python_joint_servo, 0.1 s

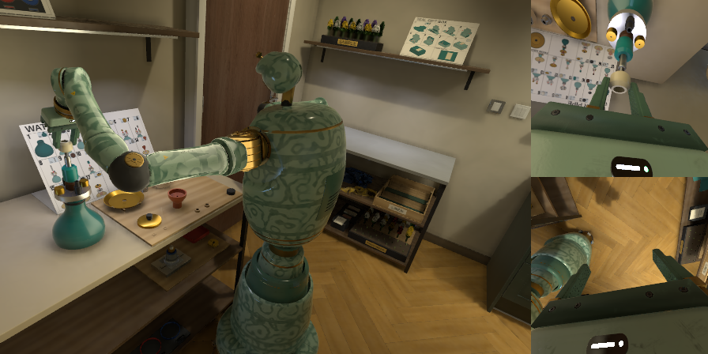R joints 92 14 87 122 52 122 3, 191 -568 175, 0 0 -100, 0 -100 0, 110. L joints 88 78 -49 92 120 -112 -135, 519 512 342, 47 -2 -88, 5 100 0, 35. Torso joints 276. Base. Camera -384 918 716, 44 -78 -44, -83 -54 13
right.servo_j([1.599, 0.252, 1.522, 2.122, 0.915, 2.127, 0.044])
right.gripper.move(0.110)
left.servo_j([1.530, 1.367, -0.848, 1.609, 2.102, -1.954, -2.351])
left.gripper.move(0.035)
torso.move(0.276)
base.move(0.000, 0.000, 0.000)

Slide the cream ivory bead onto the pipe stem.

left.servo_j([1.516, 1.374, -0.849, 1.613, 2.093, -1.931, -2.365])
left.gripper.move(0.000)
